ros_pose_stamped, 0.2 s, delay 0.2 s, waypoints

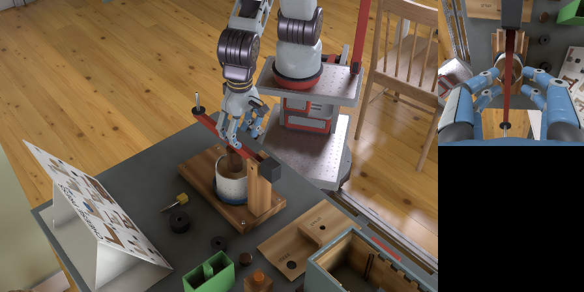R 824 -47 264, 1 0 -100, 87 -49 1, 38, tips 18 -27 146, 18 27 147, -18 26 146, -18 -26 146. Base. Camera 1705 223 1087, -69 -26 -68, -30 95 -5
pose: {position: {x: 0.8244, y: -0.0467, z: 0.2644}, orientation: {x: 0.863, y: 0.505, z: 0.004, w: 0.005}}
gripper: {position: 0.0381}
thumb: {thumb_x: 0.0183, thumb_y: -0.0270, thumb_z: 0.1461}
index: {index_x: 0.0184, index_y: 0.0271, index_z: 0.1466}
middle: {middle_x: -0.0184, middle_y: 0.0264, middle_z: 0.1465}
ring: {ring_x: -0.0184, ring_y: -0.0264, ring_z: 0.1463}
base: {forward: 0.0000, left: 0.0000, turn_left: 0.000}

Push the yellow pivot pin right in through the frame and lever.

pose: {position: {x: 0.8272, y: -0.0634, z: 0.2670}, orientation: {x: 0.823, y: 0.567, z: 0.000, w: 0.004}}
gripper: {position: 0.0385}
thumb: {thumb_x: 0.0183, thumb_y: -0.0272, thumb_z: 0.1462}
index: {index_x: 0.0184, index_y: 0.0279, index_z: 0.1459}
middle: {middle_x: -0.0184, middle_y: 0.0267, middle_z: 0.1465}
ring: {ring_x: -0.0184, ring_y: -0.0270, ring_z: 0.1456}
base: {forward: 0.0000, left: 0.0001, turn_left: 0.000}
